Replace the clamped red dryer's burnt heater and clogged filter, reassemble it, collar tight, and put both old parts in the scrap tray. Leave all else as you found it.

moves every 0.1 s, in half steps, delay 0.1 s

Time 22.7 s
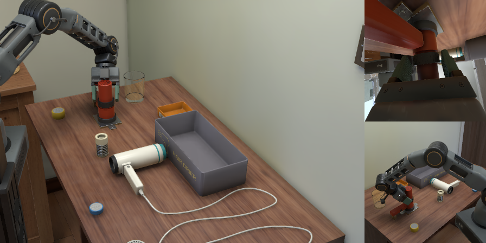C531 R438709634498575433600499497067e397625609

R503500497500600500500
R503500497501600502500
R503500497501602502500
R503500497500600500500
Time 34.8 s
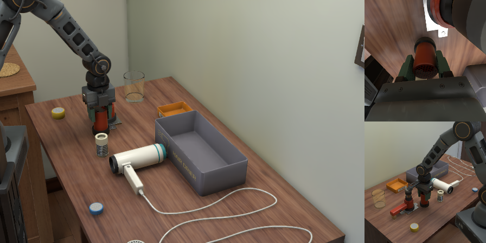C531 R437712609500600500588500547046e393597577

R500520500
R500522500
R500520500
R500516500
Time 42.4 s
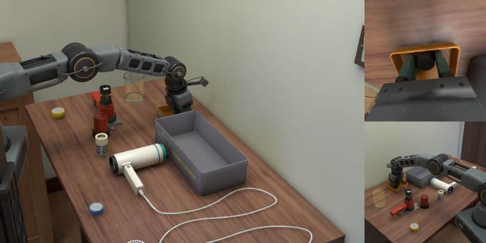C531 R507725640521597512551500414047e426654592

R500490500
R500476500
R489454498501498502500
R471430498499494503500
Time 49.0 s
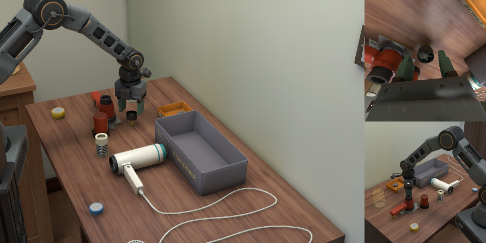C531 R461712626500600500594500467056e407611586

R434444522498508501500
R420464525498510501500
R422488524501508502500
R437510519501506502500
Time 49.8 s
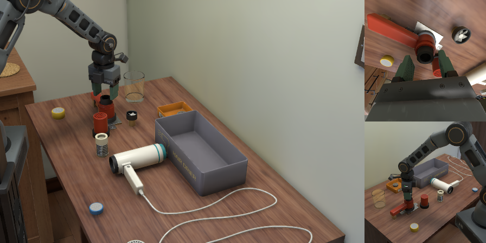C531 R439704633501600500591499459056e393602586

R499520498
hold
hold
R500500500500500500479
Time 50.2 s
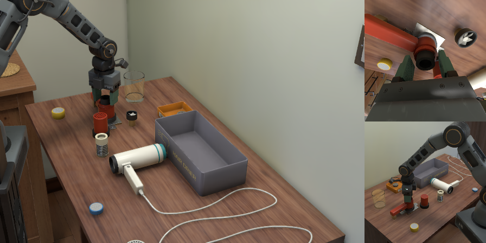C531 R438709633500600500591500459056e394603588

hold
hold
hold
hold
hold
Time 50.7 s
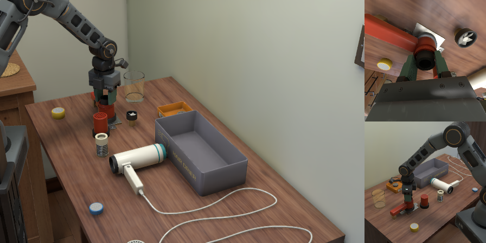C531 R439709633500600500591500459038e394603588

hold
R501498502500500500496
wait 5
R501486502
R501468502
R501436502
R504410501502502499500
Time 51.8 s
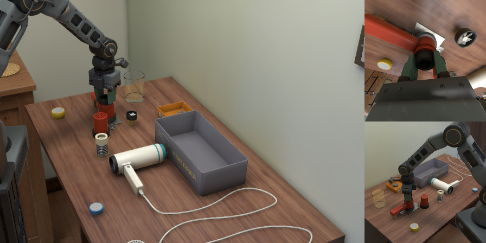C531 R439707633500600499591500459037e394603587

R522408501502508499500
R548406502500514500500
R577440500499522498500
R594506500500528500500
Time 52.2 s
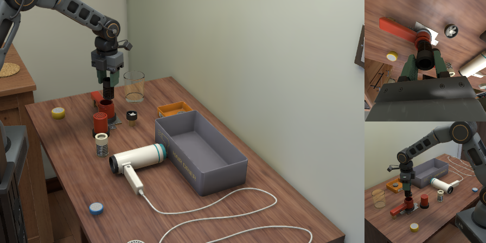C531 R443689633500600500589500454038e390598582

R603534501498532501500
R604526500500532500500
R604520500500532500500
R604522500500534500500
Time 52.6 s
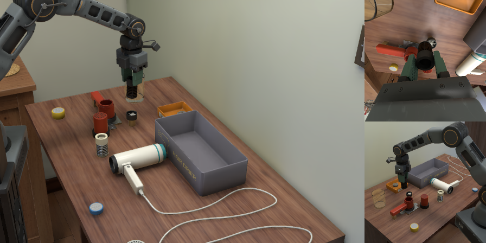C531 R465690634500600500576500435037e403608586

R603524503499532498500
R598528501499530498500
R581544500500526500500
R559560500500520500500
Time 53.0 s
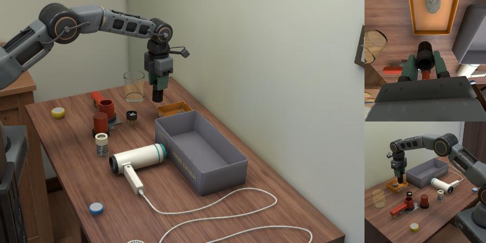C531 R489695634500600500557500418037e420632590

R532556499
R511540500499504498500
R503520501
hold
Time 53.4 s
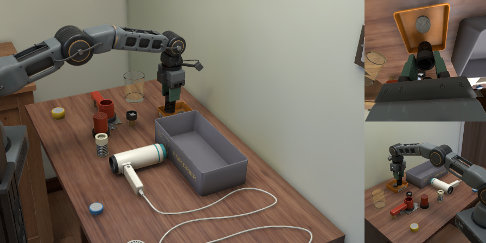C531 R495705634500600500551500414037e424641591

hold
hold
R498508501
R500518500
R499530498
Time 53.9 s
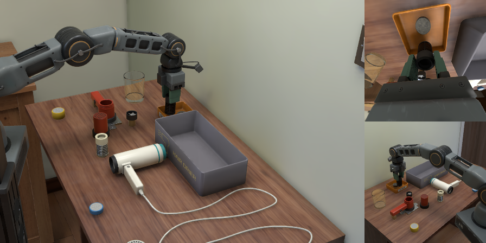C531 R495706634500600500551499414037e424642591

R499536498
R500532500
R501520502
R500508500
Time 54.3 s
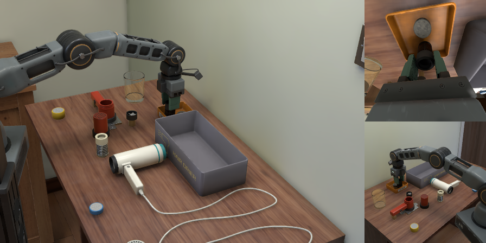C531 R495713634500600499551499414037e425644591

hold
R500506500501500502500
hold
hold
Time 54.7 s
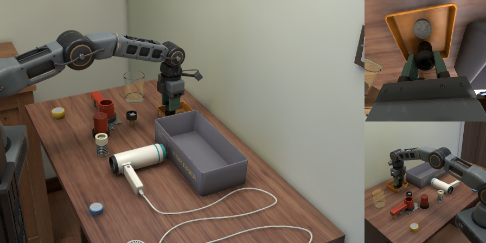C531 R495713634500600500551500414037e425645591

R498506501500500500518
hold
hold
hold
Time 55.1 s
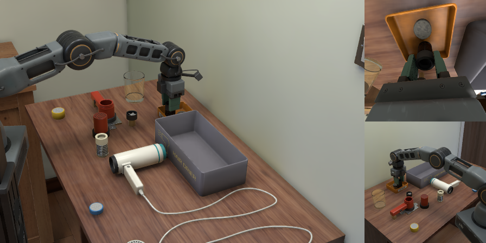C531 R495713634501600500551500414037e425644591

R500504500
hold
R500498500
R500484500
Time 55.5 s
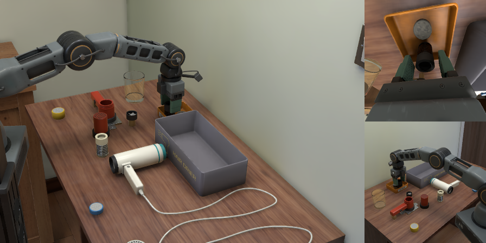C531 R495714634500600500551500414055e425645591

R497468499
R487444488
R473430473
R453444451
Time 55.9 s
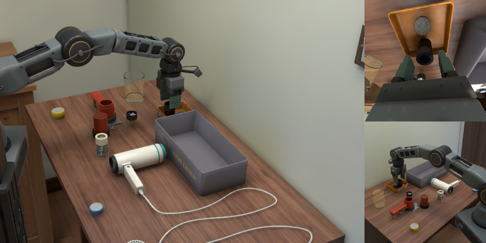C531 R494708633500600500551500414055e423639590

R434470435
R424484425
R421488422
R420492420
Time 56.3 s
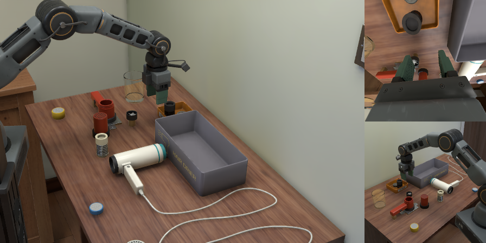C531 R481699620501600500551500414055e414616582

R421492422
R422492420
R420492420
R423492422
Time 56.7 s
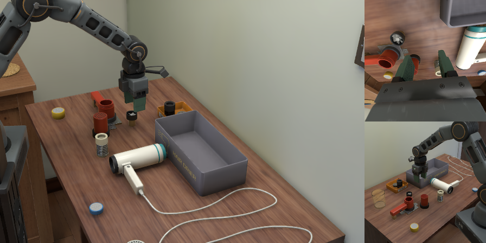C531 R464697603501600500551500414055e401600572

R423492424
R427506427
R434524435
R456540456
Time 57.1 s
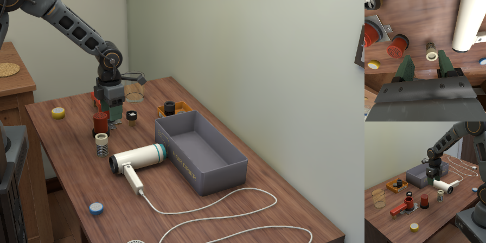C531 R447697587501600500551500414055e388592563

R480544480
R495530493
R499512498
R500502500
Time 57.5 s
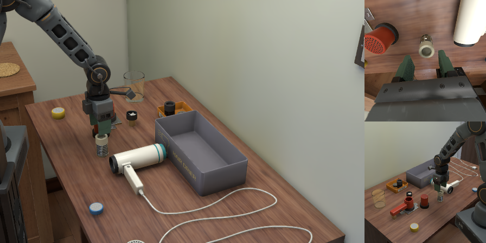C531 R441705581500600500551500414055e389592562

hold
hold
hold
R500510500
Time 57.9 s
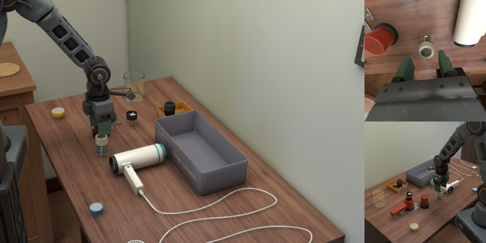C531 R441705581500600500551500414055e389592562

R501522497
R501534497
R501536497
R499532498
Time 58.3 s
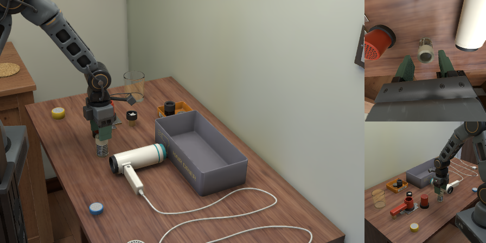C531 R441711580500600500551500414055e392593563

R500524500
R500512500
hold
hold
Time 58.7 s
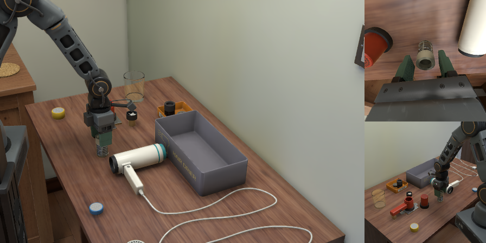C531 R441715580500600500551500414055e396596564

R500500500500500500479
hold
hold
hold
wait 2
